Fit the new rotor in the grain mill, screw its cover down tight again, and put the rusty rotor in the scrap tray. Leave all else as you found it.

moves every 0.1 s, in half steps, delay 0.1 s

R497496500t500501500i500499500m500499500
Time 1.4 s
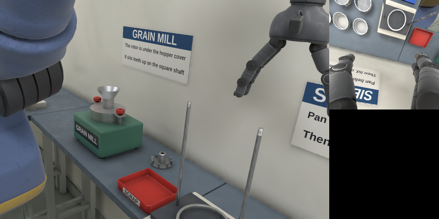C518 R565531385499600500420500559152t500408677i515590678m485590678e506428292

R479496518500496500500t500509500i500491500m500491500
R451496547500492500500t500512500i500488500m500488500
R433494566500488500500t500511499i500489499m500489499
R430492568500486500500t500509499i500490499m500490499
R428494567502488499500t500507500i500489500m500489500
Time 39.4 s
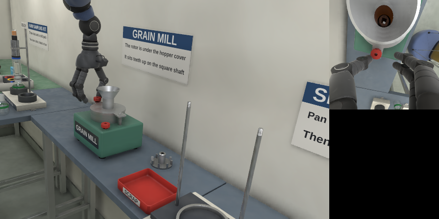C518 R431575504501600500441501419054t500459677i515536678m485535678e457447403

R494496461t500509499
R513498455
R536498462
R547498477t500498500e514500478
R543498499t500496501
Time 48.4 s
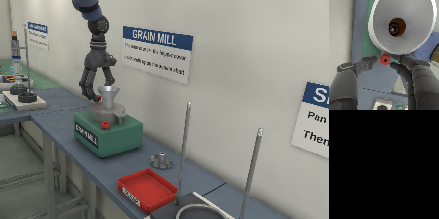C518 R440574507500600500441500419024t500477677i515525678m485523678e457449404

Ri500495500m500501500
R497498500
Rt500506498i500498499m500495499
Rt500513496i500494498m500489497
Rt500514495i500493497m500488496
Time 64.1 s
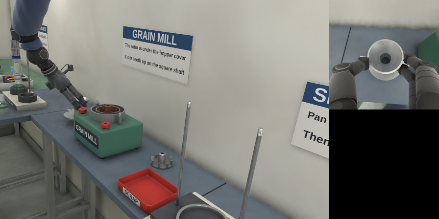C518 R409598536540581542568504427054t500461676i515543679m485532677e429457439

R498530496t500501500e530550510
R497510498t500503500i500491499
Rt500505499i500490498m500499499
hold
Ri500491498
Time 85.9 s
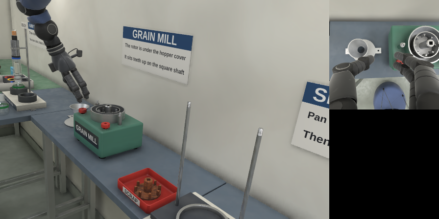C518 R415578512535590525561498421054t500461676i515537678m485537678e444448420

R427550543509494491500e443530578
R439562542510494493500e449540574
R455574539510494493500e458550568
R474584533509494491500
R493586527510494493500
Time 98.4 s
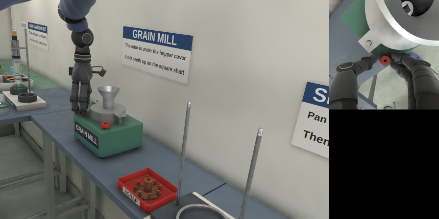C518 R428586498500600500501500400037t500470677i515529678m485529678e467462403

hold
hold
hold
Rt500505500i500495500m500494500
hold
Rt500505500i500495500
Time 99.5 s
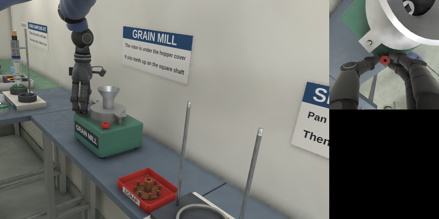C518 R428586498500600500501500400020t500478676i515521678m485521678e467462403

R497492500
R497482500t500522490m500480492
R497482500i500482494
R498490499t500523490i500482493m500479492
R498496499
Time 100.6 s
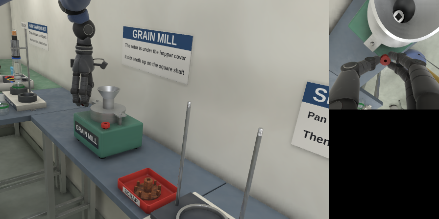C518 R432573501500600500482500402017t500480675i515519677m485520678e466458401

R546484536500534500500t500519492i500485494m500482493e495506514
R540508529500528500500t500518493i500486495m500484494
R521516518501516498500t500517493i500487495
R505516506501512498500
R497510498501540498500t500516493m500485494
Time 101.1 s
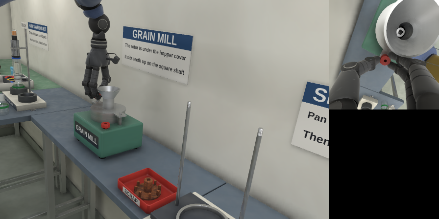C518 R440574507499600500462500408018t500480676i515519677m485520678e466461403

R498502496501574498500t500516494i500488496
R500500497500590500500e515530503
R500498497500594500500
R500498497500594500500
R500498497500588500500e512526504
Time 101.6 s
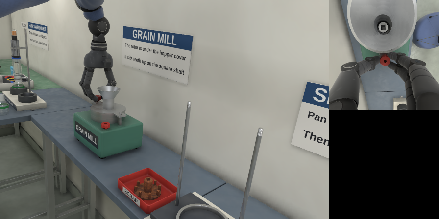C518 R440575506500600501406500465017t500480676i515518677m485520678e470468403

R498494499498554499500i500490496e499504504
R497488500498518499500t500515494e490486503
Rt500514494e493486500
Ri500490496m500485494
hold
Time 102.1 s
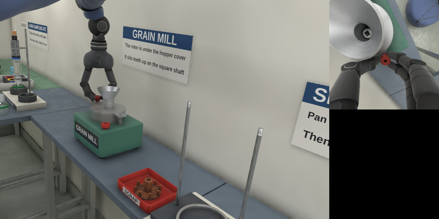C518 R440575506500600500401500490018t500480676i515519677m485521678e470467403

Rt500513495i500490497
hold
R498492499e496492499
R498496499t500510496i500493497m500489496e493486500
Rt500503499i500498499m500496499e494490501
Rt500499500i500501500m500501500
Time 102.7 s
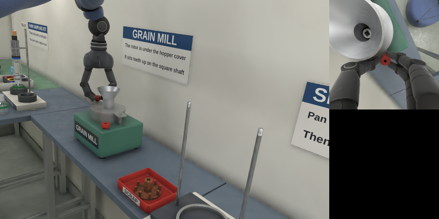C518 R440575506500600500401500490019t500479676i515519678m485521678e468465403

Rt500498500i500502500m500502500
Rt500497500i500503500m500503500
Rt500496500i500504500m500504500
Rt500488500i500514500m500512499
Rt500488500i500514500m500514499
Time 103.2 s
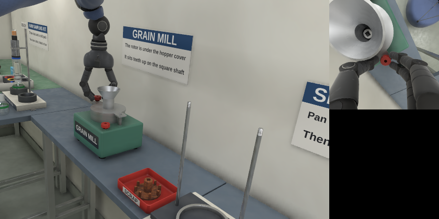C518 R441574506500600500401500489031t500473676i515525678m485528678e468465403

Rt500490500i500510500m500509499
Rm500503500
R496498502500496500500e497496500
R496498502500470500500e479466502
R496496502500440500500e473456503
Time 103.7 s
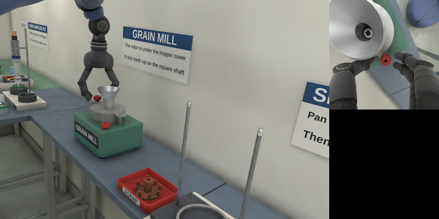C518 R441575506500600500402500480050t500463676i515535678m485536678e466461403

R496494502501428498500
R496498502500428500500
R499498502500428500500
R494498501500434500500
R471494489500458500500
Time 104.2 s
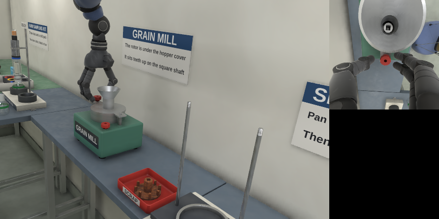C518 R440574507500600500436500423050t500463676i515535678m485536678e462454404

R454492479
R479494475
R517498473
R528500466t500506499
R517500460t500508499
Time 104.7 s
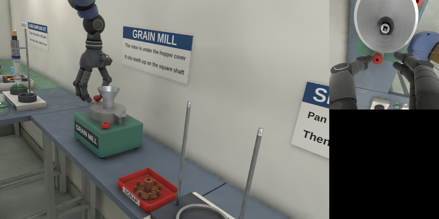C518 R439574500500600500442500419056t500457677i515535678m485536678e464453398

R497500463t500509499
R478498469t500509499
R462498485t500507499
R452500502
R451500523
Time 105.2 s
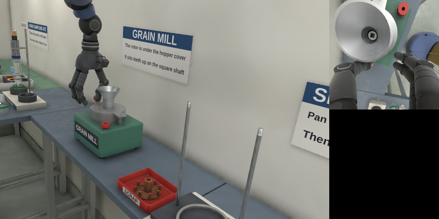C518 R434574494500600500441500419044t500469675i515535678m485536678e466453395

R461498541t500498501
R483500544t500496501
R505500538t500494501
R522498524t500493501
R535498510t500491502
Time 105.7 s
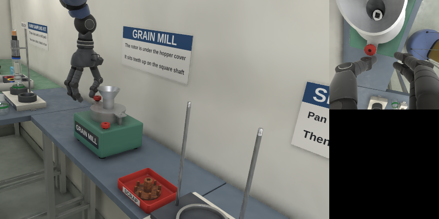C518 R430574503499600500442499419044t500469675i515535678m485536678e462454403

R545500493t500491502
R549502474t500494501e517500473
R536500462t500501500
R515498459t500504499
R494498464t500506499
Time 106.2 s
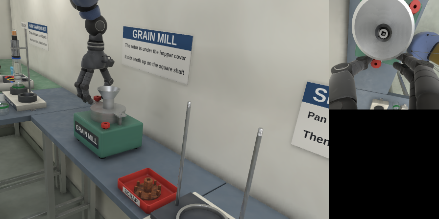C518 R440574496500600500441500419055t500459677i515535678m485536678e466453396

R476498475t500506499
R461498489
R450498503t500506499
R448498527t500504500
R454498546
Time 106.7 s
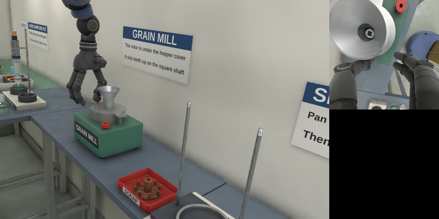C518 R430574496500600500440500420043t500470675i515535678m485536678e465453397

R481500546t500494502
R507500538t500493501e487504525
R525498523t500494501
R536498509t500494501
R543498492t500494501
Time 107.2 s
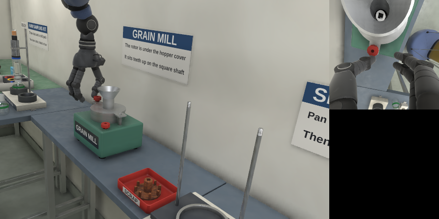C518 R432574504499600500442500418051t500462677i515535678m485536678e462454403

R544498473t500498500
R533498462t500503499
R515498459t500506499
R492498464t500507499
R473498476t500506499
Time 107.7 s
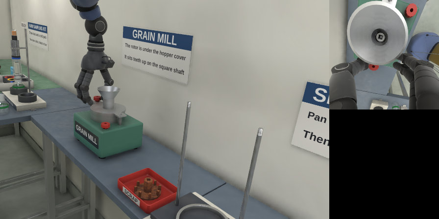C518 R439574495500600500441500419053t500461677i515535678m485536678e467454394

R460498491
R451498506t500504499e487496518
R450498528t500501500
R463498545t500497501
R486500547t500494502
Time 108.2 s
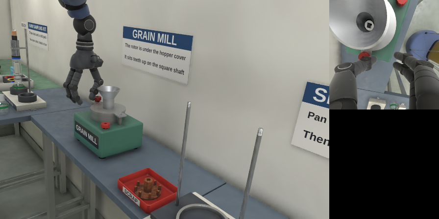C518 R429574498500600500441500419044t500469675i515535678m485536678e463453400

R507500538t500493502
R526498522t500492502
R537498507t500493501
R544498490t500493501
R544500473
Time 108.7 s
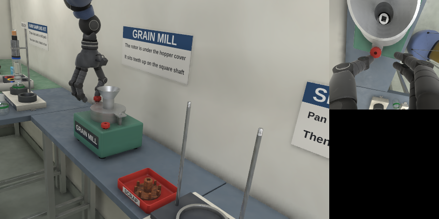C518 R435574503500600500442500419056t500457677i515535678m485536678e463454401

R530498462t500503500
R512498459t500505499e516496467
R489496467t500506499
R473498476t500505499
R460500491
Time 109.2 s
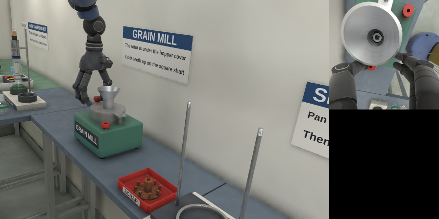C518 R438574494500600500441500419054t500459677i515535678m485536678e467453394

R448498507t500505499
R448498531t500502500
R463498547
R489500546t500494502
R510500537t500493502
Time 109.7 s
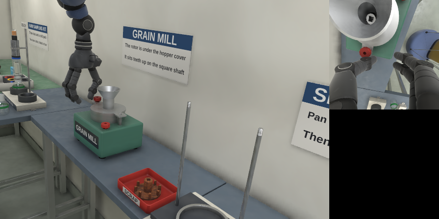C518 R429575502500600500441500419045t500469676i515535678m485536678e462454402

R527498520t500492502e496502509
R537498510t500492501
R537498510t500494501
R531500512
R516498512t500501500
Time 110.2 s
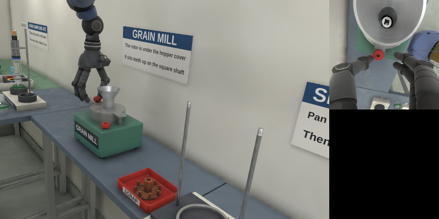C518 R437575505499600500441500419054t500459677i515535678m485536678e462454403

Rt500503499
R496496502501500498500
hold
R496498499
R491498489t500501500
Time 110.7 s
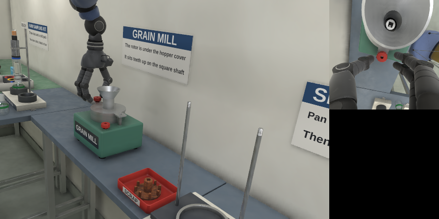C518 R437575506500600500441500419051t500462676i515535678m485536678e462454403

R489498477
R504498471
R519498467
R515500462t500507499
R503500462t500508499
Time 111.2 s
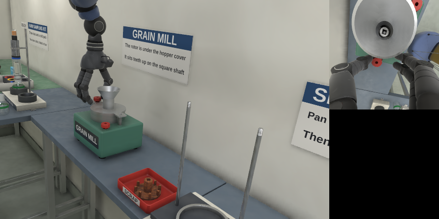C518 R439575499500600501441501419055t500458677i515535678m485536678e466454396

R484498468t500508499
R468498479t500507499e499496494
R456498495t500505499
R449498512
R454498533
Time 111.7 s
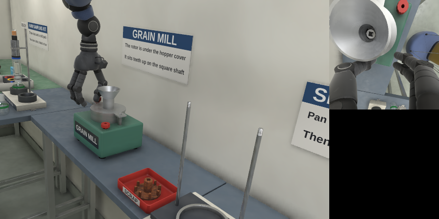C518 R432575494500600500441500419044t500469675i515535678m485536678e465453396

R471500543t500496501
R492502541t500494502
R512500531t500493502
R527498517t500492502
R536498504t500492501
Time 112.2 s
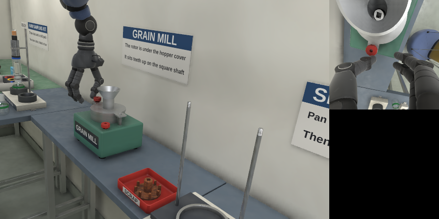C518 R431575504500600500442500418046t500467676i515535678m485536678e462454403

R545498486t500492501
R544500473e516498475
R534498480t500503500
R524492495t500500499
R509466504498504499500t500508498i500493499m500493499
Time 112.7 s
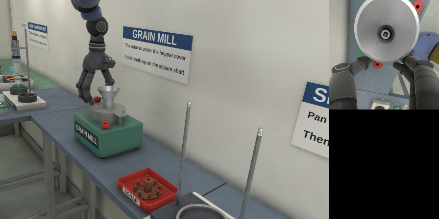C518 R441574501500600501442500419054t500459677i515535678m485536678e465454398

R502438501498510499500t500505499i500498500m500498500
R501420491500522500500t500505500
R506418478500534500500t500503500i500497500m500497500
R514430461500538500500t500511497i500490498m500490498e503474455
R523448445500538500500t500501500i500499500m500499500e502468442
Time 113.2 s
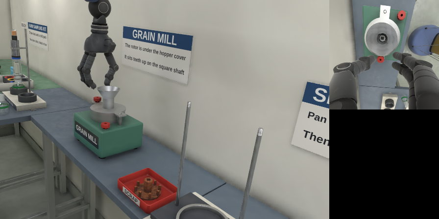C518 R444556496500600501424500435040t500467676i515529677m485530677e464446389

R528468431500538500500t500506499i500496499m500496499e514478433
R528486424498538499500t500496502i500503501m500503501
R529506422497536500500t500501500i500499500m500499500e524498433
R529520427499536502500t500499501i500502501m500501501e516492435
R524536433500538500500t500504499i500498500m500498500e524510443
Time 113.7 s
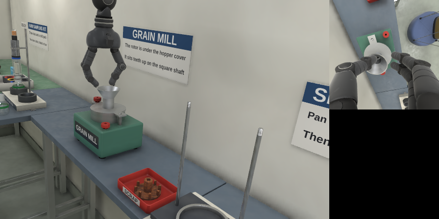C518 R453554476500600501406500466037t500469676i515528677m485528677e468441369

R521552441498538499500t500510498i500493499m500494499e536534457
R516566457499538502500t500499500i500501500m500501500e539548474
R510576473499538502500t500497502i500503501m500502501
R505580484500536500500
R500574493500532500500t500498501
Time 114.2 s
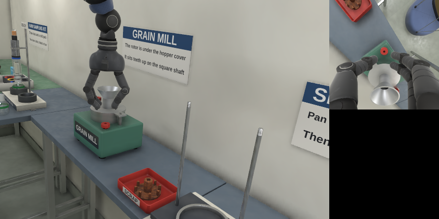C518 R457575465499600500400499505036t500470677i515529678m485529678e478453363

R497544498498520499500
R496512499
R496496499501500498500
hold
hold
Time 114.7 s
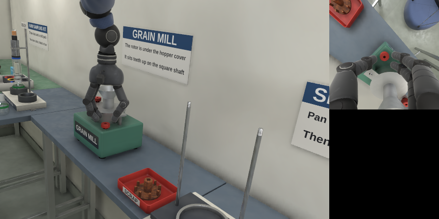C518 R457579465500600500401500510037t500470677i515529678m485529678e480457364

R500522500e505512506
R502542501e511522513
R499532502
hold
hold
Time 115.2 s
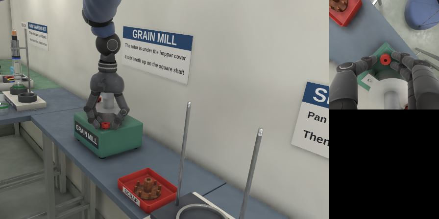C518 R457586465500600500401500510037t500470677i515529678m485529678e481460366

hold
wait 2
Rt500505500i500495500m500495500
hold
Rt500505500i500495500m500495500
Rt500505500i500495500m500495500
